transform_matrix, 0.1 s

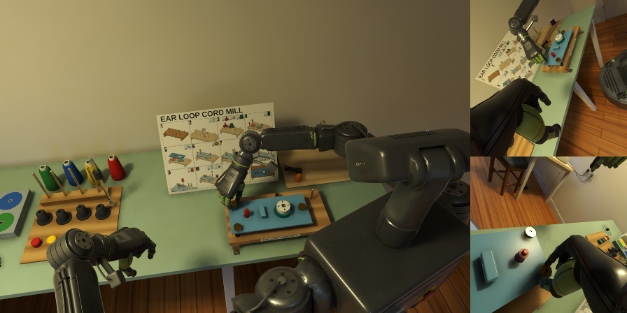R 471 103 858, 0 0 -100, -33 95 -1, 9, tips 14 29 124, 15 62 125, 6 44 71, -9 40 63, -21 39 57. L 332 431 996, -1 -1 -100, -40 92 0, 25, tips 15 -19 125, 15 -74 125, 7 -44 74, -10 -40 66, -21 -39 60. Base. Camera -144 405 1770, 63 -32 -71, -48 -87 -3
right matrix: -0.945 -0.326 0.004 0.471 -0.326 0.945 -0.004 0.103 -0.002 -0.005 -1.000 0.858; gripper: 0.009; thumb: 0.014 0.029 0.124; index: 0.015 0.062 0.125; middle: 0.006 0.044 0.071; ring: -0.009 0.040 0.063; little: -0.021 0.039 0.057
left matrix: -0.916 -0.402 -0.009 0.332 -0.402 0.916 -0.007 0.431 0.011 -0.003 -1.000 0.996; gripper: 0.025; thumb: 0.015 -0.019 0.125; index: 0.015 -0.074 0.125; middle: 0.007 -0.044 0.074; ring: -0.010 -0.040 0.066; little: -0.021 -0.039 0.060
base: 0.000 0.000 0.000

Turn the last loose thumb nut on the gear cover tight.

right matrix: -1.000 0.025 0.005 0.472 0.025 1.000 0.001 0.102 -0.005 0.001 -1.000 0.858; gripper: 0.000; thumb: 0.017 0.043 0.120; index: 0.018 0.046 0.119; middle: 0.006 0.044 0.069; ring: -0.010 0.041 0.061; little: -0.021 0.040 0.055
left matrix: -0.915 -0.402 -0.009 0.332 -0.402 0.915 -0.006 0.432 0.011 -0.002 -1.000 0.996; thumb: 0.015 -0.019 0.124; ring: -0.010 -0.040 0.065; little: -0.022 -0.039 0.059
base: 0.000 0.000 -0.001
